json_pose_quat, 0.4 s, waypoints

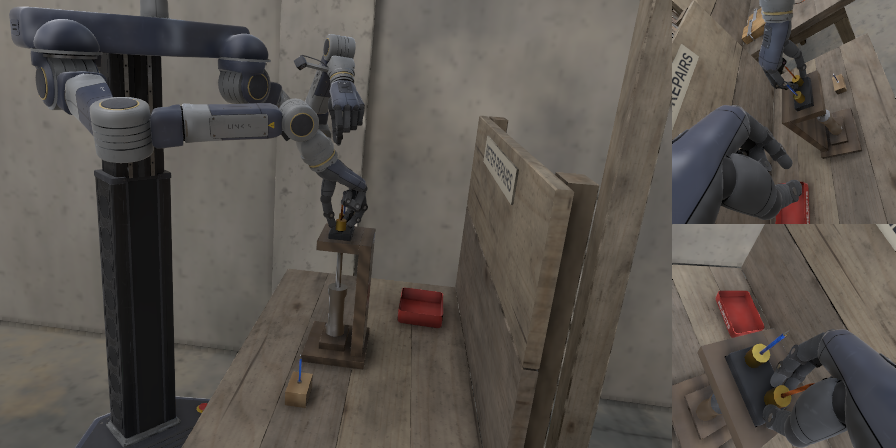R 510 159 306, 0 0 -100, 26 97 0, 19, tips 18 30 124, 24 63 125, 6 65 125, -10 43 56, -22 42 51. L 312 326 434, 0 0 -100, -86 51 0, 5, tips 15 -32 124, 16 -60 125, 6 -44 74, -10 -40 66, -21 -39 60. Base. Camera 1285 -613 642, -68 67 -30, 68 73 6
{"right": {"position": [0.510, 0.159, 0.306], "rotation": [0.002, 0.131, 0.991, -0.002], "gripper": 0.019, "thumb": [0.018, 0.030, 0.124], "index": [0.024, 0.063, 0.125], "middle": [0.006, 0.065, 0.125], "ring": [-0.010, 0.043, 0.056], "little": [-0.022, 0.042, 0.051]}, "left": {"position": [0.312, 0.326, 0.434], "rotation": [0.001, 0.494, -0.869, 0.000], "gripper": 0.005, "thumb": [0.015, -0.032, 0.124], "index": [0.016, -0.060, 0.125], "middle": [0.006, -0.044, 0.074], "ring": [-0.010, -0.040, 0.066], "little": [-0.021, -0.039, 0.060]}, "base": [0.000, 0.000, 0.000]}

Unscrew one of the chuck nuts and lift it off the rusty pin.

{"right": {"position": [0.510, 0.161, 0.307], "rotation": [0.000, 0.448, 0.894, -0.002], "gripper": 0.020, "thumb": [0.017, 0.029, 0.124], "index": [0.024, 0.063, 0.124], "middle": [0.006, 0.066, 0.125], "ring": [-0.010, 0.042, 0.058], "little": [-0.022, 0.041, 0.055]}, "left": {"position": [0.312, 0.327, 0.434], "rotation": [0.002, 0.494, -0.869, 0.001], "gripper": 0.006, "index": [0.015, -0.061, 0.125]}}
